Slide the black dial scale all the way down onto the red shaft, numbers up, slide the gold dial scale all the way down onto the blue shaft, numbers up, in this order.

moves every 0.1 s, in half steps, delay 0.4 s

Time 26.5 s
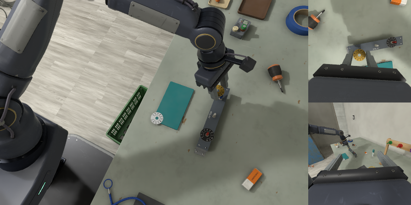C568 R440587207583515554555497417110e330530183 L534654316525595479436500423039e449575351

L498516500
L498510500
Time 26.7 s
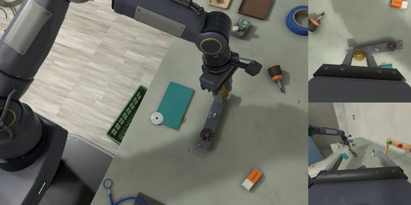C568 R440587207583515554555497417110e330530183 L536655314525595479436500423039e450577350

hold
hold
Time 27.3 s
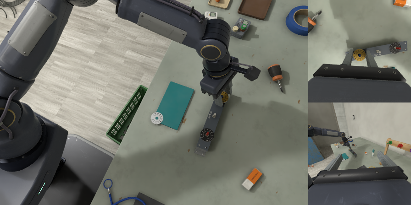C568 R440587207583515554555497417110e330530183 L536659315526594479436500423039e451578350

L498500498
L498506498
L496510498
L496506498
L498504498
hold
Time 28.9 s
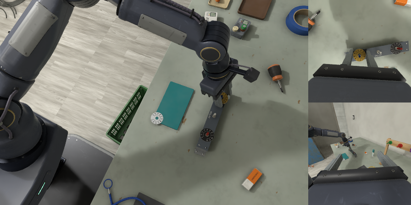C568 R440587207583515554555497417110e330530183 L537661314526594479436500423039e451579350

L498500498
hold
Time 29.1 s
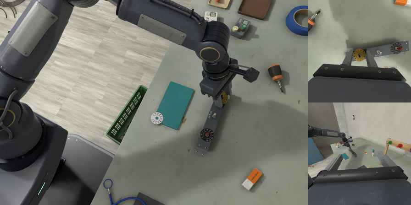C568 R440587207583515554555497417110e330530183 L536661314526594479436501423039e451579350

hold
hold
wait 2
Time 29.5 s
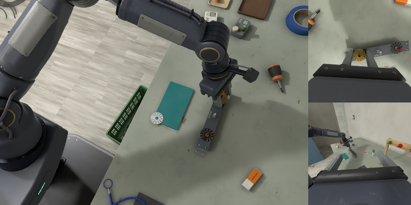C568 R440587207583515554555497417110e330530183 L536661314526594479436500423039e451579350

L500498498
L502500498
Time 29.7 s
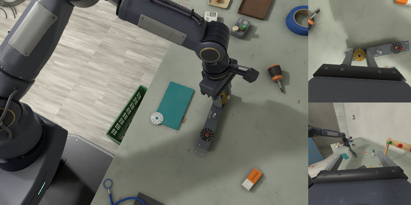C568 R440587207583515554555497417110e330530183 L536661314525594479436500423039e451579350

hold
L502500498
L502500500
hold
L500500500
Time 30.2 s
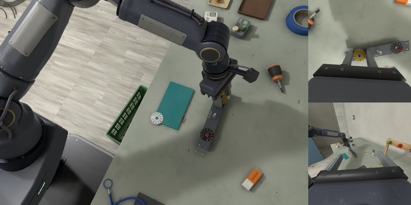C568 R440587207583515554555497417110e330530183 L536661314525595479436500423039e452580350

hold
L498500498
L498500496
hold
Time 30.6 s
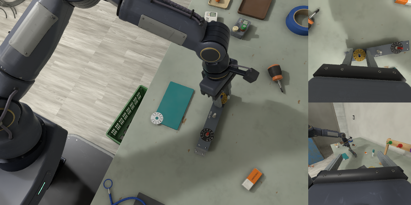C568 R440587207583515554555497417110e330530183 L536661314525595479436500423039e452580350

L500502496
hold
L500500498
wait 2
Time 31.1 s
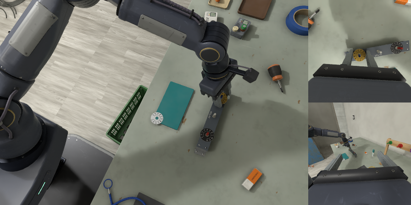C568 R440587207583515554555497417110e330530183 L536661314525595479436500423039e452579350

L498498500500500500500
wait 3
L498498498500500500511
hold
hold
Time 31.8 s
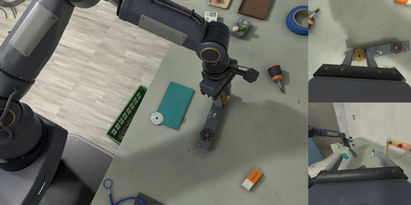C568 R440587207583515554555497417110e330530183 L536661314525595479436500423039e452579350

L498498500
hold
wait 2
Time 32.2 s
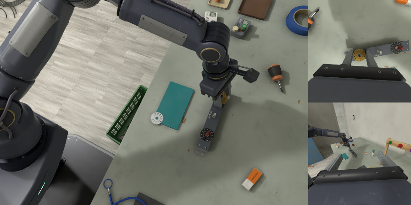C568 R440587207583515554555497417110e330530183 L536661314525595479436500423043e452579350

L498498500
L498496500
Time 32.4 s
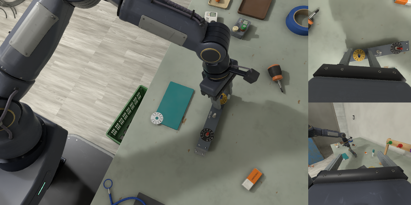C568 R440587207583515554555497417110e330530183 L536661314525595479436500423050e452579350

L498480500500500498500
L498458498
L492442503498500498500
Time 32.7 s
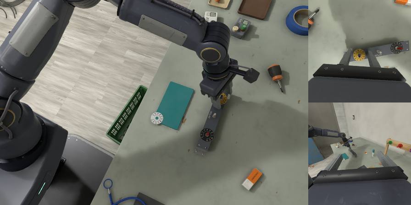C568 R440587207583515554555497417110e330530183 L536661314525595479436500423050e452580350

L483434512496500496500
L465430527495500493500
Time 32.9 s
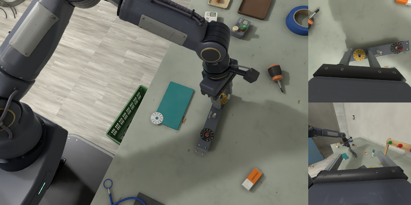C568 R440587207583515554555497417110e330530183 L536661314525595479436500423050e452580350

L450428537493500491500
L450436539491500489500
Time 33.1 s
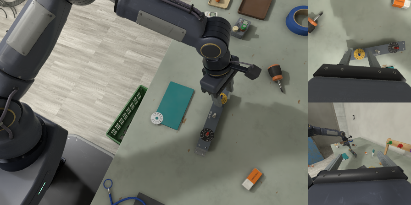C568 R440587207583515554555497417110e330530183 L536654315526594479436500423050e449576350

L461452528493500491500
L476472516
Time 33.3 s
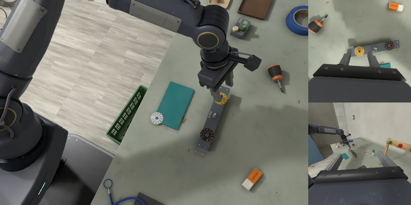C568 R440587207583515554555497417110e330530183 L534649316528594478436501423050e447574351

hold
hold
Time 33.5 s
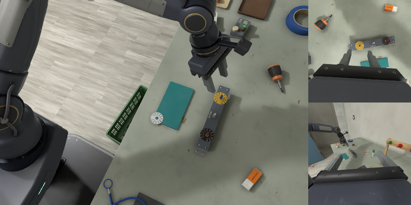C568 R440587207582515554556497417110e330530183 L527640322532591475437501423050e436566356

hold
hold
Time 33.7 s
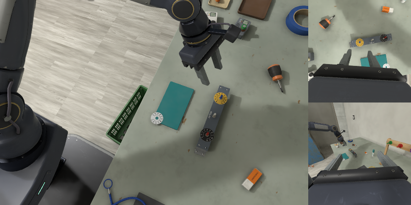C568 R440587207583515554555497417110e330530183 L525637324534590473437501423050e431564357

hold
L498498502
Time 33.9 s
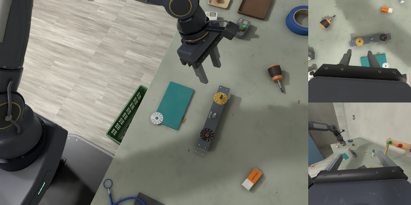C568 R440587207583515554555497417110e330530183 L525637324534590473437501423050e431564357

hold
hold
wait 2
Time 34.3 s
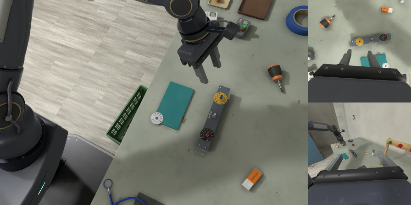C568 R440587207583515554555497417110e330530183 L525637324533590473437501423050e431564357

hold
hold
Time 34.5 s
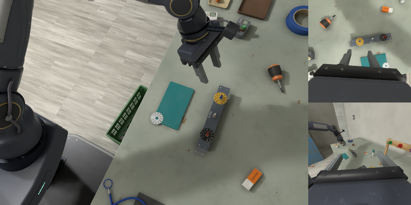C568 R440587207583515554555497417110e330530183 L525637324533590473437500423050e431564357

hold
hold
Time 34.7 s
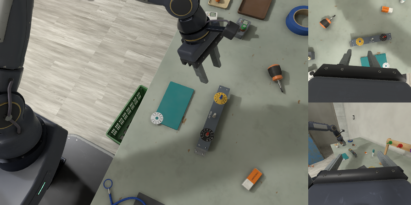C568 R440587207583515554555497417110e330530183 L525637324533590473437500423050e431564357

hold
hold
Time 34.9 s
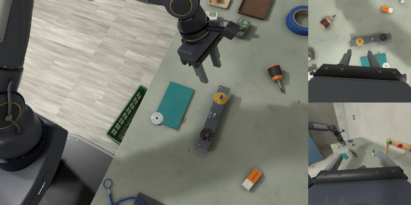C568 R440587207583515554555497417110e330530183 L525637324533590473437500423050e431564357

hold
hold
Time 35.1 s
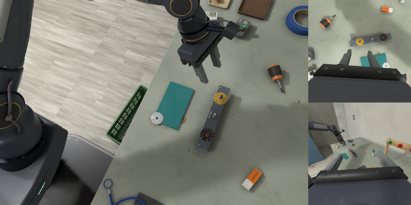C568 R440587207583515554555497417110e330530183 L525637324533590473437500423050e431564357

done
